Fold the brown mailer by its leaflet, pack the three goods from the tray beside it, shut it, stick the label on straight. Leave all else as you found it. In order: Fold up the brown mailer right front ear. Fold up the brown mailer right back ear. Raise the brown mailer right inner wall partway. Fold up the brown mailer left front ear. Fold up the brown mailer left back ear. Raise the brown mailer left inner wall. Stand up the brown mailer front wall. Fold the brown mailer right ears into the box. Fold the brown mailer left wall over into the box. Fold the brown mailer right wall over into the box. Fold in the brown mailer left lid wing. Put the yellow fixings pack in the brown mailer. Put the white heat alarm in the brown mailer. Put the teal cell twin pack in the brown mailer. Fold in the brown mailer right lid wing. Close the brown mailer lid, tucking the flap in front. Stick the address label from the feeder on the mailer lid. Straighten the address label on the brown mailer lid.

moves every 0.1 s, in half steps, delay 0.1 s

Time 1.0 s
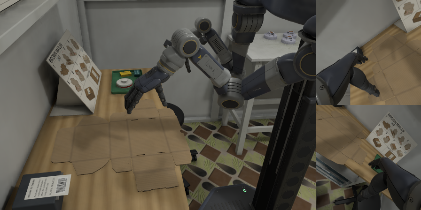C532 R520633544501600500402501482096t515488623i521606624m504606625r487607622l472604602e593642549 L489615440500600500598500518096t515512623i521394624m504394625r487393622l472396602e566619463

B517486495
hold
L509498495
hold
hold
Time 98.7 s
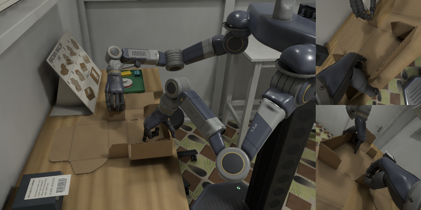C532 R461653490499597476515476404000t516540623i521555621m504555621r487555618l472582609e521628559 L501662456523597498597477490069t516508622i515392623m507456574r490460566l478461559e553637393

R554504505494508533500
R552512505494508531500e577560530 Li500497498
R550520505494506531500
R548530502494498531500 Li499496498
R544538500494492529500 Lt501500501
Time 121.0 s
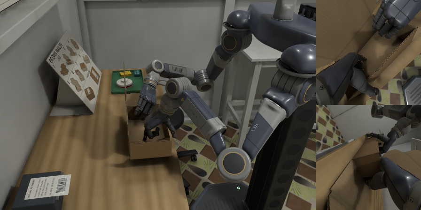C532 R482664492453581465527476407001t510539623i522555622m504554620r487554617l472582609e558657565 L502662456522597498597478490069t516508623i515392623m507456574r490460566l478461559e554637392

L504444501499502508500t499495501i500513502
L506426503502504514500t499500500i500512499
L506428497502506516500t500490501i500508502m500500499e488472486
L506438485502510514500t500498500i500502500m499500500
L506450469503518510500t500497500i500501499
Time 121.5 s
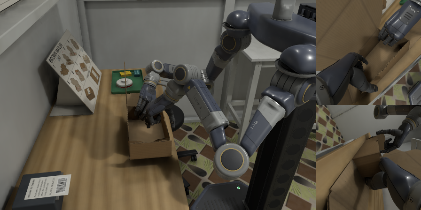C532 R482665492453581465527475407001t511539623i522555622m504554620r487553617l472582609e558657565 L502646455511599498598489486050t515498625i515410626m506456574r490460566l478461559e551632391

L507462450503528506500t500499499m500500501
L506470440503534504500t500492500i500506500m501500500
L506472436503536504500t500500499i500500499
L507472434503536504500t498500499
L505474434503534506500t498502499
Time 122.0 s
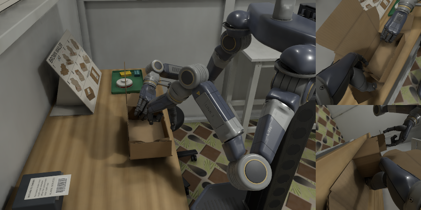C532 R482665492453581465527476407001t511539623i522555622m504554620r487553617l472582609e558657565 L503636440504600499591496458045t515495624i515413624m507456574r490460566l478461559e560631381

L504474436503534506500t499500499e540496471
L506474436503536504500
L506474436503536504500t501501500
L504476436503536504500t502501500
L500480437503536504500t501501500
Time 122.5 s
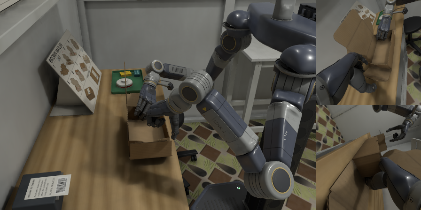C532 R482665492453581465527476407001t511539623i522555622m504554620r487553617l472582609e558657565 L505629422498600503571503430047t514496623i515411624m507456574r490460566l478461559e570631374

L495490443503536504500
L490500452502536502500
L486506456502536500500e489478492
L483510457502536500500e494466485
L483514459502536502500e492462485
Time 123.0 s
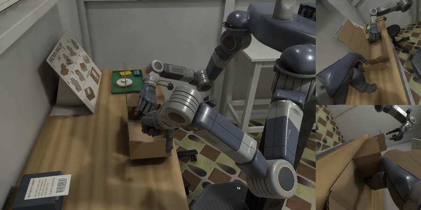C532 R482665492453581465527476407001t511539623i522555622m504554620r487553617l472582609e558657565 L502628407497600507543507410048t515496623i515411624m507456574r490460566l478461559e571627371

L483514459504534503500e488458486
L483512459504536501500e483450488
L487510464502530502500e483452490
L492504481500514502500e491474495
Le496492499
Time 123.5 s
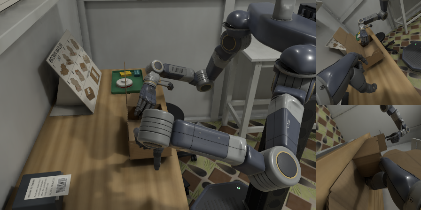C532 R482665492453581465527476407001t511539623i522555622m504554620r487553617l472582609e558657565 L498631397499599511514511401048t515496623i515411624m507456574r490460566l478461559e568614367

hold
L502500502500500500500
hold
Li500499500
Lt500503501i501496502m499500508r500500503
Lt500508501i503491502m498490530r499501520l501503510
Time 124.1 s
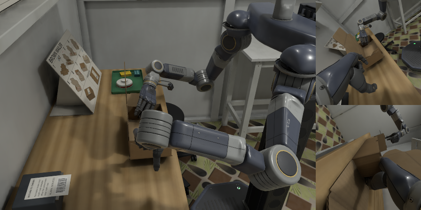C532 R482665492453581465527476407001t511539623i522555622m504554620r487553617l472582609e559657565 L498631397499599511513511401048t515496623i515411624m507456574r490460566l478461559e567614367

Lt501512500i505487500m497462547r497480547l500495533
Lt500513499i505488499m498441540r497452552l496466547
Lm499448520r498439533l491437532
Lm500476503r500453508l492445510
Lm500491499l498470495
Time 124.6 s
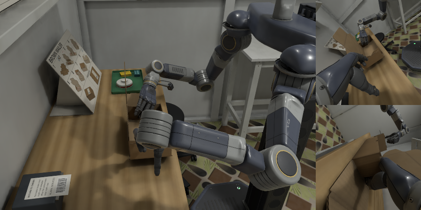C532 R482665492453581465527476407001t511539623i522555622m504554620r487553617l472582609e559657565 L498631397499599511513511401096t515512623i521394624m504403626r487418624l475429609e567614367

Lr500490498l501491496
L499512506t500493502i500511502m500506500r500506499l501507503
L497546520t500488501i500516501m500512500r500512500l500504502
L498562534t500485501i500514500m500512500r500512500l500504502
L496542544t500496501i500498500m501500500r500504500
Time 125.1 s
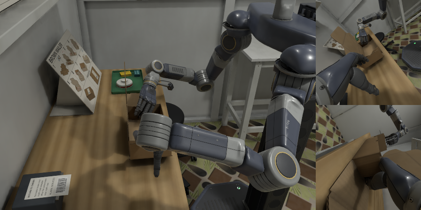C532 R482665492453581465527476407001t511539623i522555622m504554620r487553617l472582609e559657565 L498636398499599511513511401088t515506624i521405626m504402625r488402621l472405607e568617368

L495512550t500488501i500504501m500504500r500504500l500504502e493510507
L495492554502500500500t500498500i500501500m501500500e489502507
L495482554504500501500t501489500i500509500m500504500e485500508
L495482554508500501500t501481499i500511500m500505500
L495486554510500501500t502471496i500516499m500509499
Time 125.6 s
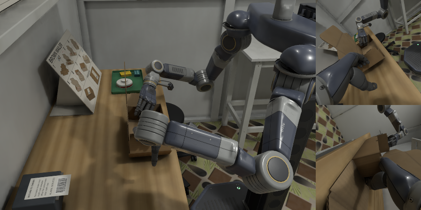C532 R482665492453581465527476407001t511539623i522555622m504554620r487553617l472582609e558658565 L496639412499599512513512402069t515494625i521411626m504408625r488410622l472408608e566621371

L497494554510500501500t499508499i500495499m500501500
L497502554510500503500m500497500
L499510554512500504500i500489500
L499518552513500506500m500496500e506530515
L501524551515498508500i500498500m500499500e510532513
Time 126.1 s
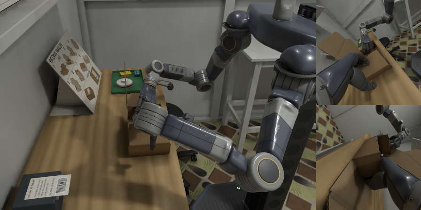C532 R482665492453581465527476407001t511539623i522555622m504554620r487553617l472582609e558658565 L494638425497598520513520403064t515491625i521413625m504412625r488410622l472409609e563626375

L502528547515498508500e514540518
L503532541515498506500m500501500
L501532536515498508500
L500530532515498508500i500499500
L501522524513498508500
